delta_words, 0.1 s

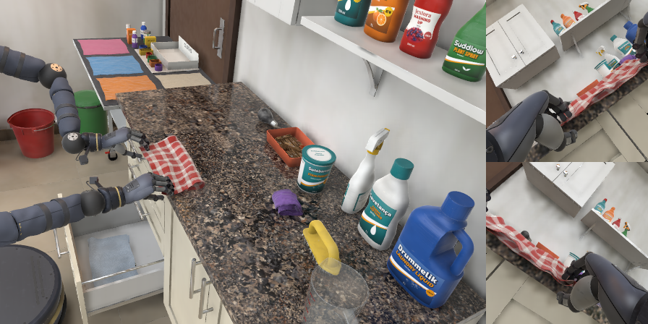R -147 786 949, 68 62 40, 53 -79 32, 24, tips 15 26 125, 21 65 126, 4 65 126, -13 64 122, -28 68 109. L -257 786 1159, 76 61 23, -59 79 -17, 25, tips 15 -26 124, 21 -66 125, 4 -66 126, -13 -63 122, -28 -64 109. Base. Camera 1509, 7 56 82, 99 -12 0

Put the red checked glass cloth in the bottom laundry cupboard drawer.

R right 2 up 2 away 1 tipaway 0 close 11t500506500i500493500m500494500r500495500l500495500 L right 2 up 2 away 1 tipaway 0 close 8t500495500i500505500m500506500r500506500l500505500 B500500500
